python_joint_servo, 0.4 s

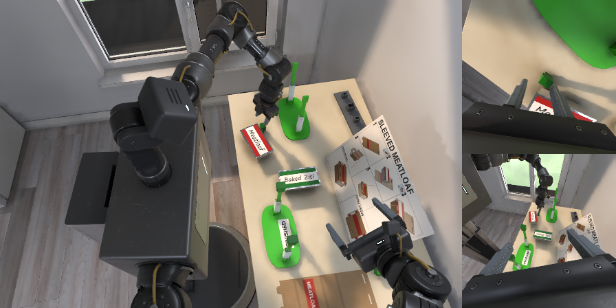R joints 90 37 -64 101 -63 39 -127, 486 -65 464, -24 82 -52, 88 41 23, 110. L joints 87 74 -122 112 -66 -11 -18, 311 509 68, -14 5 -99, 57 -81 -12, 46. Torso joints 837. Camera 248 -298 1183, -5 49 -87, 100 0 -6
right.servo_j([1.572, 0.640, -1.110, 1.759, -1.105, 0.682, -2.223])
right.gripper.move(0.110)
left.servo_j([1.518, 1.290, -2.133, 1.957, -1.146, -0.189, -0.320])
left.gripper.move(0.046)
torso.move(0.837)

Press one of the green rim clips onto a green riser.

left.servo_j([1.521, 1.241, -2.125, 1.838, -1.172, -0.008, -0.679])
